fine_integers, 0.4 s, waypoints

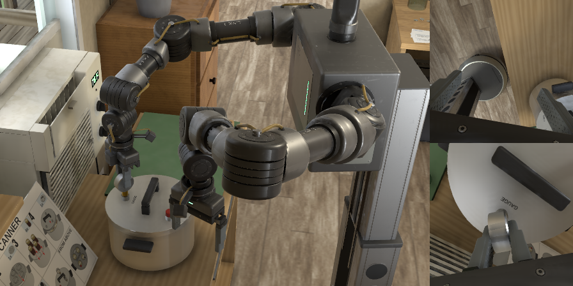R 592 -77 219, 0 0 -100, -56 83 0, 21. L 400 316 369, 0 0 -100, 77 -64 0, 110. Base. Camera 441 1367 1334, -6 -82 -56, -100 6 2
59239,-7736,21943,-9113,30048,-1,2143,39952,31577,36933,-28439,-13334,72,11000,0,0,0

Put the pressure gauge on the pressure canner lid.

59257,-7716,21822,5194,30970,-20,27,39976,31509,36916,-28491,-13186,46,11000,-2,-5,-5
